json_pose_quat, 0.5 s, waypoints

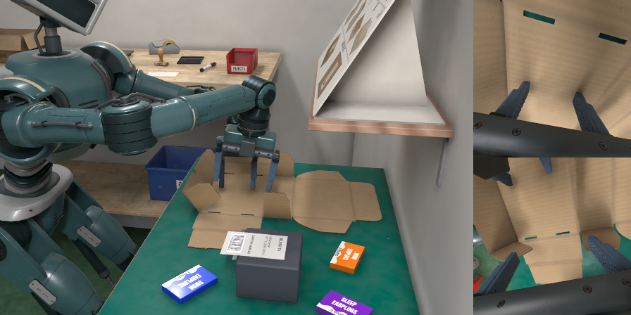R 501 -115 91, -15 1 -99, 99 1 -15, 110. L 470 11 17, 1 -28 -96, 100 2 0, 70. Base. Camera 629 -1094 568, -13 91 -39, 99 14 -1
{"right": {"position": [0.501, -0.115, 0.091], "rotation": [0.056, -0.701, -0.709, 0.051], "gripper": 0.110}, "left": {"position": [0.470, 0.011, 0.017], "rotation": [0.101, 0.694, 0.706, -0.097], "gripper": 0.070}, "base": [0.000, 0.000, 0.000]}

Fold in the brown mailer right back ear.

{"right": {"position": [0.474, -0.116, 0.088], "rotation": [0.080, -0.698, -0.707, 0.078]}, "left": {"position": [0.470, 0.011, 0.001], "rotation": [0.098, 0.692, 0.709, -0.094]}}
